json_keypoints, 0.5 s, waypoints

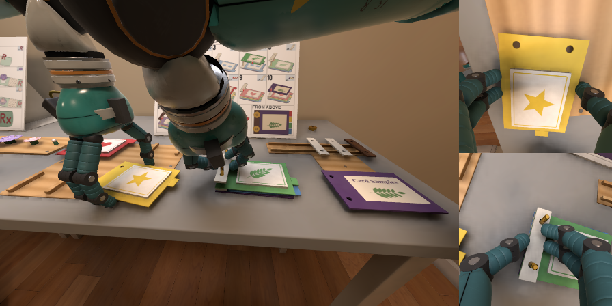R 434 -4 34, 59 -13 -80, 11 -97 23, 14, tips 0 -15 145, 12 14 146, -12 17 147. L 417 162 19, -1 0 -100, 96 -27 -1, 86, tips 0 56 145, 12 -47 147, -12 -47 147. Base. Head -3 30. Camera 198 -5 188, 87 -4 -50, -5 -100 0
{"right": {"points": [363.3, 11.5, 130.5, 431.6, 12.7, 30.4, 435.4, -20.0, 38.4], "thumb": [0.0, -15.4, 145.2], "index": [11.5, 14.4, 145.7], "middle": [-11.5, 16.7, 146.9]}, "left": {"points": [418.7, 162.0, 138.5, 468.1, 147.3, 17.9, 366.0, 176.5, 19.2], "thumb": [0.0, 56.3, 145.3], "index": [11.5, -46.7, 146.5], "middle": [-11.5, -47.4, 146.7]}, "base": [0.0, 0.0, 0.000], "head": [-0.052, 0.522]}

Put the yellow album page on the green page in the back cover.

{"right": {"points": [363.3, 11.6, 135.3, 431.4, 15.4, 34.6, 435.8, -22.3, 43.8], "thumb": [0.0, -18.7, 145.3], "index": [11.5, 17.9, 145.7], "middle": [-11.5, 20.1, 147.1]}, "left": {"points": [418.9, 162.0, 138.3, 461.0, 149.3, 17.6, 372.9, 174.5, 19.0], "thumb": [0.0, 49.8, 145.9], "index": [11.5, -41.7, 146.5], "middle": [-11.5, -43.5, 146.8]}, "base": [0.1, 0.1, 0.000]}
